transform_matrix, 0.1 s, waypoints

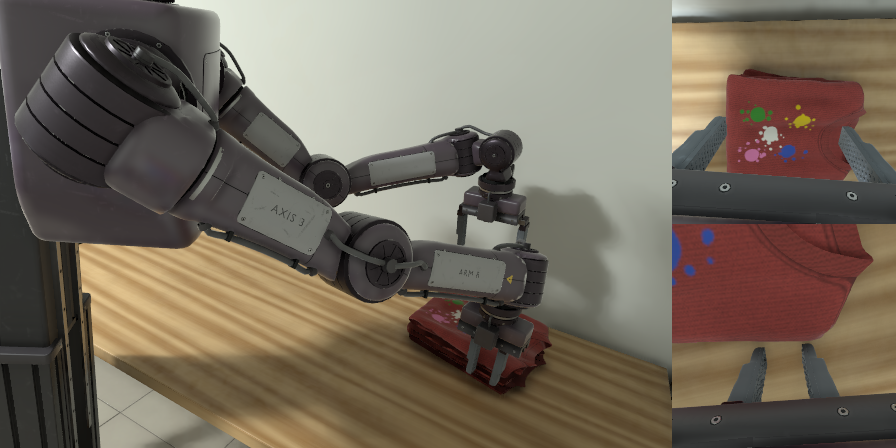R 619 20 50, 4 3 -100, 69 -72 0, 34. L 678 222 202, 15 4 -99, 72 -69 8, 109. Base. Camera 211 -650 581, 15 92 -37, 99 -11 12
right matrix: 0.721 0.692 0.039 0.619 0.691 -0.722 0.031 0.020 0.050 0.005 -0.999 0.050; gripper: 0.034
left matrix: 0.675 0.723 0.150 0.678 0.726 -0.687 0.044 0.222 0.135 0.079 -0.988 0.202; gripper: 0.109
base: 0.000 0.000 0.000

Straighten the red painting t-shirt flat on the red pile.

right matrix: 0.721 0.692 0.042 0.619 0.691 -0.722 0.032 0.020 0.053 0.006 -0.999 0.047
left matrix: 0.704 0.692 0.159 0.680 0.696 -0.717 0.035 0.222 0.138 0.086 -0.987 0.204
